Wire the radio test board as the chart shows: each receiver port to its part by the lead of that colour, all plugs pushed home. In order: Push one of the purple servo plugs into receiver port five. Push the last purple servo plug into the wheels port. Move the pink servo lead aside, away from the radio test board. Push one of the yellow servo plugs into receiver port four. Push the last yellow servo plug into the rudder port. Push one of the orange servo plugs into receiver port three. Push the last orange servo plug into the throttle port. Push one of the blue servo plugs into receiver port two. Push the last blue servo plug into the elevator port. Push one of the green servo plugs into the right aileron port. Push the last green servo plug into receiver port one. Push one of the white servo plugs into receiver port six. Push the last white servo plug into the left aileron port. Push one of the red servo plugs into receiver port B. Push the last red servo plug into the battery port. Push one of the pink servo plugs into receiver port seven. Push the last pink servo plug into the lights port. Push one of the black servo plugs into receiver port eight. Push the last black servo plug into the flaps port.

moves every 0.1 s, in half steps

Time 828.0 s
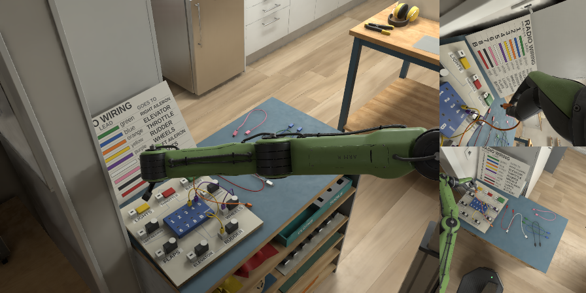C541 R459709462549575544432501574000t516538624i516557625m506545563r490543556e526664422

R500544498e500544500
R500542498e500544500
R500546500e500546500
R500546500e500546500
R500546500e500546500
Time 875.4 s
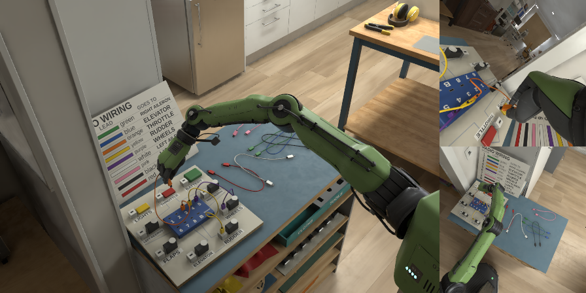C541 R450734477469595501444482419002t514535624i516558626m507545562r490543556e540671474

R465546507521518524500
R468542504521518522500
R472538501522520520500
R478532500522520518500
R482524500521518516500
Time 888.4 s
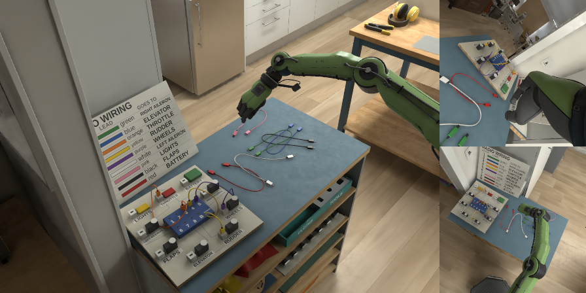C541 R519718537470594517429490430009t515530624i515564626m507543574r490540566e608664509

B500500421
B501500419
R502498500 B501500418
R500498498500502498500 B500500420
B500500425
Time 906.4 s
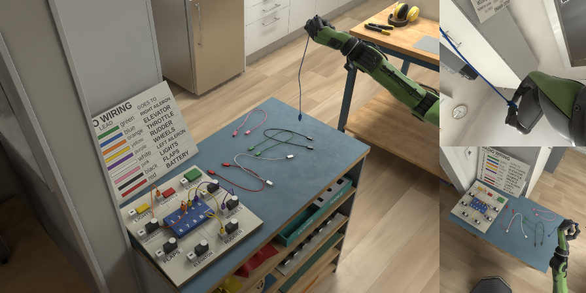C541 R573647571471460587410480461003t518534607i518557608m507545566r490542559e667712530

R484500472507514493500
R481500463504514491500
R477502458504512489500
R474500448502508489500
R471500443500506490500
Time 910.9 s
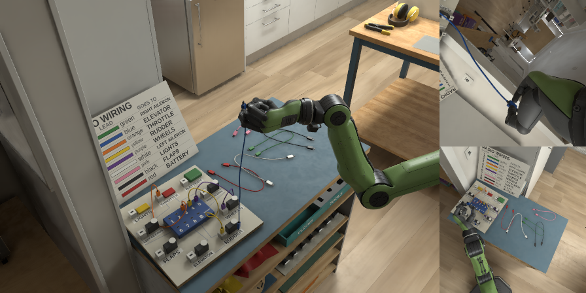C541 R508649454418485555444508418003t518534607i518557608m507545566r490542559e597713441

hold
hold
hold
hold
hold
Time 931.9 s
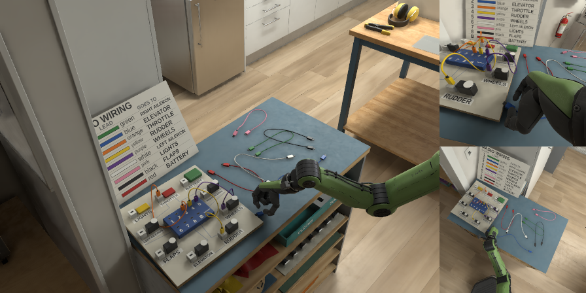C541 R523761462469588464443513581008t518530607i518564608m506543574r490540566e617753465

R495526495
R500522498
R500516500
hold
hold
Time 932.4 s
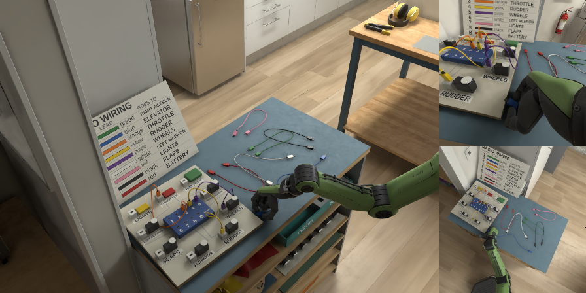C541 R523765462469588463443514581008t518530607i518564608m506543574r490540566e619754464

hold
Rt500504500i501495500
Rt500505500i501494500
hold
Rt500501500i500497500
Rt500499499i500497498m500500499r500500499
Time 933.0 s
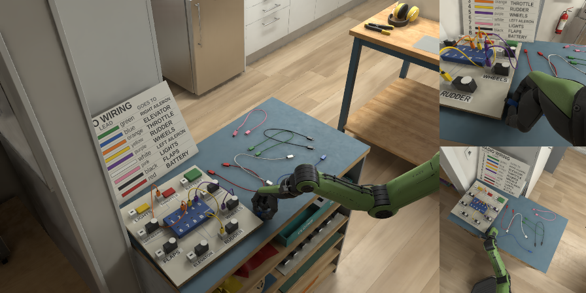C541 R523765462469588463443514581003t517534607i518560609m506543574r490540566e619754464

Rt500502498i500495497m500500497r500500497
hold
Rt501505498i501496498m500500497r500500497
Ri501496498m500500497r500500497
R500494500m500500497r500500497
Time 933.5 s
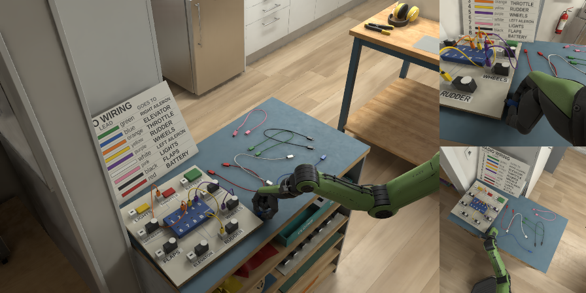C541 R523765462469588463443514581002t517534606i518558608m506543571r490540563e619754464

R500488500m500500497r500500497
R500478500m500500497r500501497
R500472500
R500464500m500500497r500501498
R500464498500500500500
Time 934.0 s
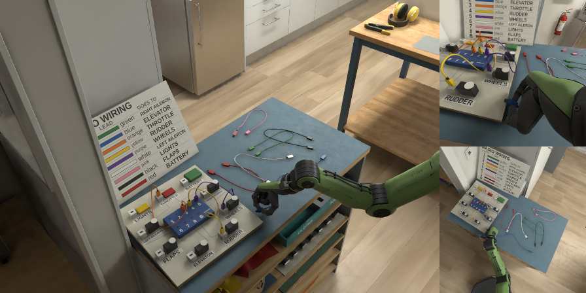C541 R523759462469588464443513581002t518534606i519558608m506543566r490541558e616752464

R500476498
Rm500501499r500501499
hold
hold
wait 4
R497496494505492493500
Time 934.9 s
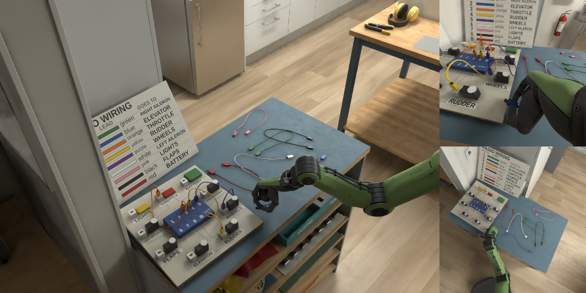C541 R523756462469588464443513581002t518534606i519558608m506544564r490542557e615751464

R494492491508484486500
R492492489511480482500
R492500489510478480500
R494508491510478480500
R497512494509482482500
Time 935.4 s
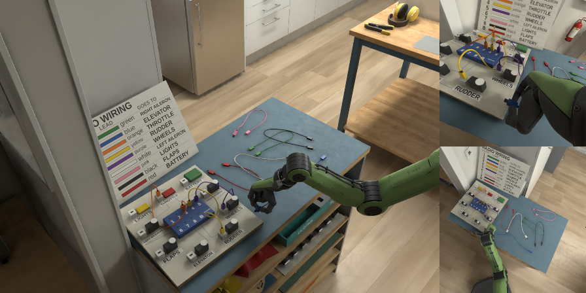C541 R522756460489594468433517572002t518534606i519558608m506544564r490542557e608746461

R500508498504490489500
hold
R500500500
hold
R500502500
R500510500497504496500
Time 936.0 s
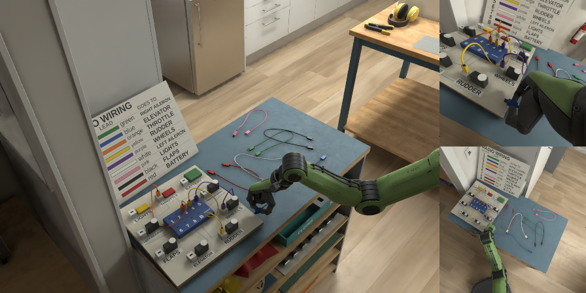C541 R522757459495595469430519569002t518534606i519558608m506544564r490542557e606745460

R500518500497506494500
R500522500497506494500
R500520500497506494500
R500516500
R500510500
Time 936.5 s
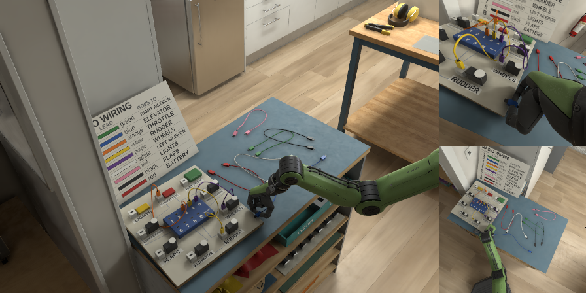C541 R522762459497594467435524572002t518534606i519558608m506544564r490542557e606745460

R500508500
hold
hold
Rt500503499i500497499
Rt500501500i500499500
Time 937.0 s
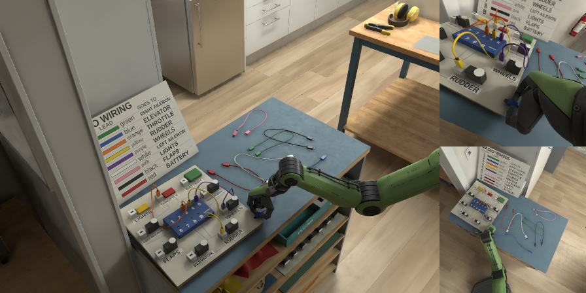C541 R522763459497594467435524572002t518534606i518558608m506544564r490542557e606745460

Rt500499500i500501500
Rt500498500i500502500
Rt500496501i500503500
Rt500495501i500504500
Rt500496500i499506500m500499505r500499504
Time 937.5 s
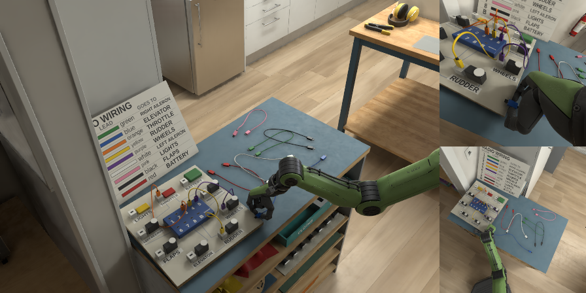C541 R522763459497594467435524572009t518529607i518561608m506544564r490542557e606745460

Rt500499499i499506500m500499507r500498506
R500498500i499505500m500499507r500498506
R500492500t500501500i499503500m500500505r500499505
R500486500m500501504
R504478501i500499500r500500502
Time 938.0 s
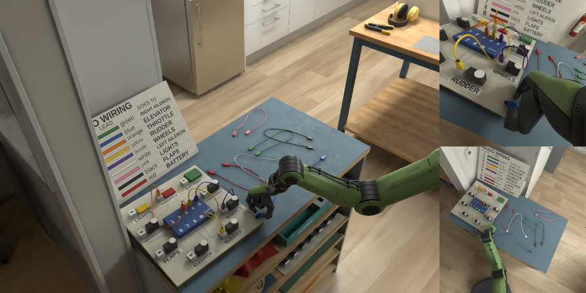C541 R522761459497594467435524572012t518529606i517568608m506543573r490540565e606745460

R509472506502500500500i500498500
R514464511504502499500r500500501
R517464515i500498500
R512476510i500499500
hold
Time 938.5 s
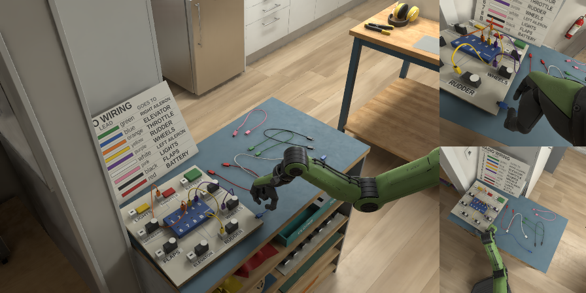C541 R525754462497595469436522573011t518529606i517565608m506544574r490540566e605743462

hold
R500500500500500500500
hold
Rt500497504i499504506
Rt500486514i497516515
Rt500474518i497530516
Rt499466512i499533508
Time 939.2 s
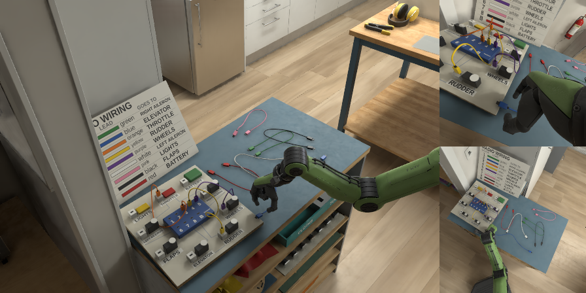C541 R525754462497595469436522573024t518521616i515577620m506544574r490540566e605743462

Rt500473503i501522501
Rt498485499i501510499
Rt498493498
hold
R500500500500500502500t499507501i500496501
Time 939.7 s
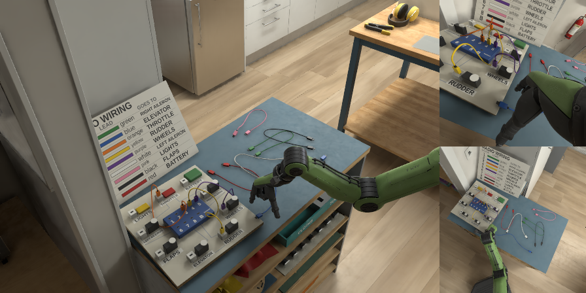C541 R525754462497595469436522573071t516488623i515604624m506544574r490540566e605743462

R502502500501502514500t500516502i500489501
R504504499501502526500i500488501
R506506501500504533500
R506504501499504535500i500492499
R506504499497504537500t500502498i500491500
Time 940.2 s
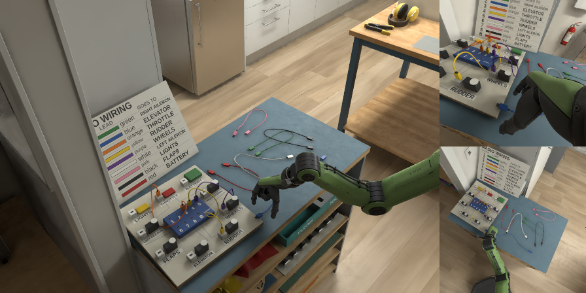C541 R525755462476592470434508575047t515504625i515589626m506544574r490540566e615751464

R506506499497502537500t500507499i500490500
R504506499495502536500t500509500i500488500
R504506501495500536500t500511500i500489500
R504506501493500536500t500510500i500487500
R506506501492498534500t500509500i500489500
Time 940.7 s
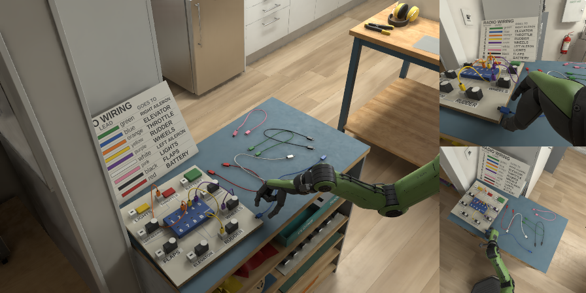C541 R525756462451581467435491576029t515515625i515573626m506544574r490540566e630759469

R504506499490496534500t500509500i500493500
R502506502490496534500t500510500i500496500
R502508502488494535500t500502499i500495499
R502508502488492533500t500506498i501492497m500500497r500501498
R500510502490490531500t500501500i500499500m500499500r500501500
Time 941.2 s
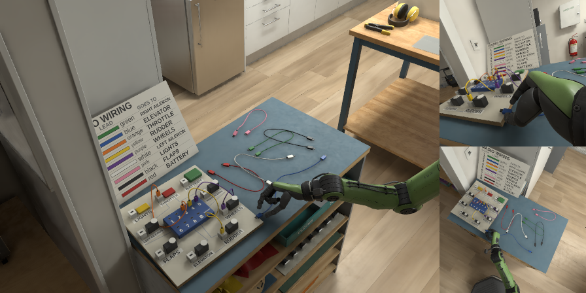C541 R525757462430557457437477574011t515526624i516560625m506544573r490540566e644762474

R498512502491492526500t500505499i500498499m500499500r500500499
R496518499493494516500t500506499i500497499m500500497r500500497
R493520495t499501501i499503501m500500501r500499501
R493518493t500500501i500502501m500500501
R493514495i499505501m500500502
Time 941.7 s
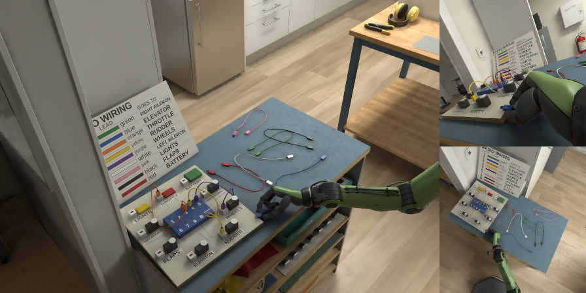C541 R524761461425546452437473572007t515530624i516561625m506543573r490540565e647763474

Rm500500501
hold
R500500500
hold
Rt499504500i500497500
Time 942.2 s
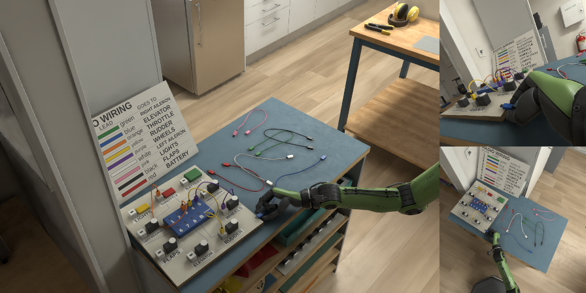C541 R524762461425546452437473572008t515530624i515563625m506543574r490540566e647763474

Rt500505500
Ri501496500
Rt500505500i500496500
Rt500503499i500497499
Rt501508498i501492498m500500498r500501498
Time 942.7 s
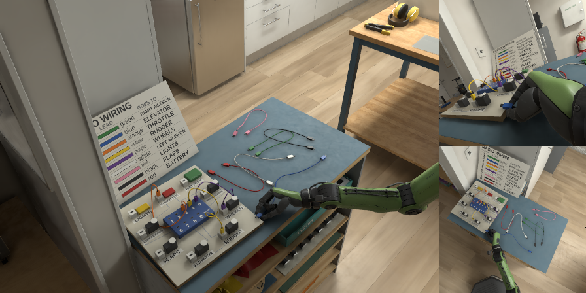C541 R524762461425546452437473572003t515534625i516560626m506543574r490540566e647763474

Rt501511496i502489496m500500497r500500497
Rm500500497r500500497
Rt501511497m500500497r500500497
R500496500m500500497r500500497
R500490500m500500497r500500497
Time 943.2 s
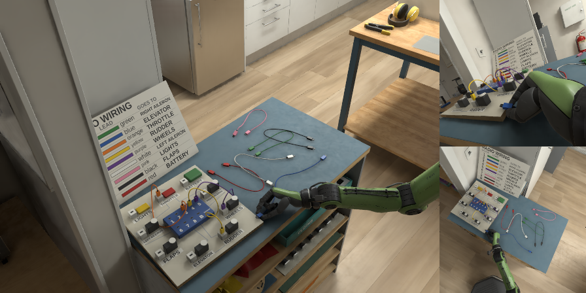C541 R524761461425546452437473572001t515535624i516558625m506544570r490540562e647763474

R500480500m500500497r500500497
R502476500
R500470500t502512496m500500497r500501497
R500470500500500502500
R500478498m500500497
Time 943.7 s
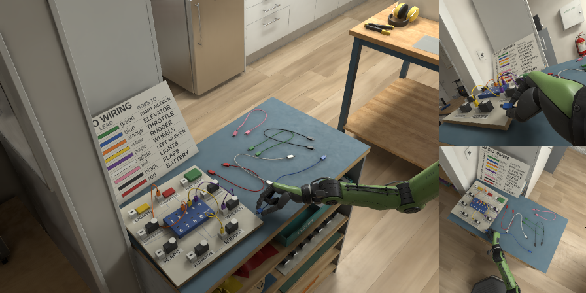C541 R524755461425545452437472573001t515535624i516558625m507544566r490541557e646762475

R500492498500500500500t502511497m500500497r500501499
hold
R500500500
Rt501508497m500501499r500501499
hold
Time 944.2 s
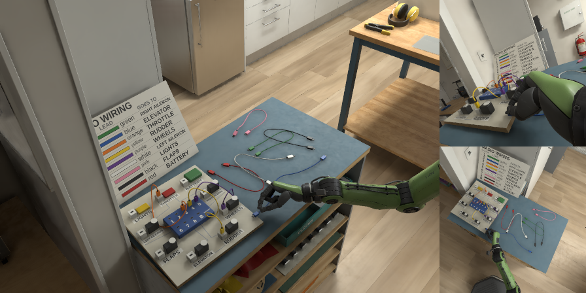C541 R524754461425545452437472573000t516542623i517553623m507544563r490542556e646762475

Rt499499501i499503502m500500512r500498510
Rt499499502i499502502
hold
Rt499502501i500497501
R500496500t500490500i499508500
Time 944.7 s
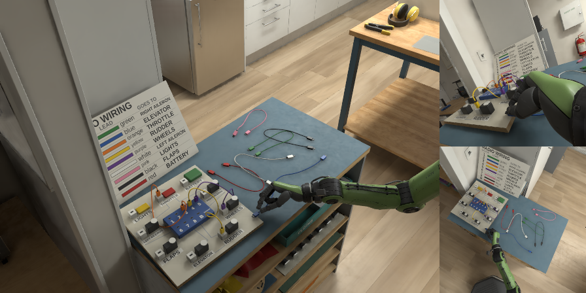C541 R524754461425545452437472573000t515541625i516555626m507544575r490540566e646762475

R500486500
R500476500500502500500
R500468500
R500470500
Rt500499500
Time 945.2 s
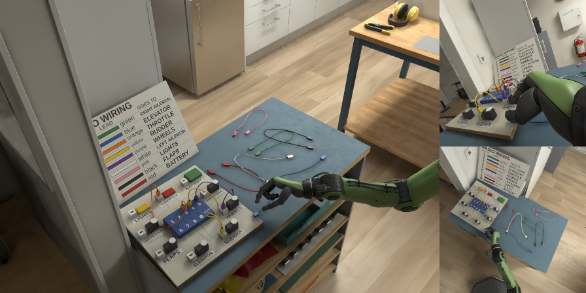C541 R524748461424545453438472574008t515531624i515563625m507544575r490540566e644761476

hold
hold
B500500501
B500500510
B500500527
R499500496 B500500545
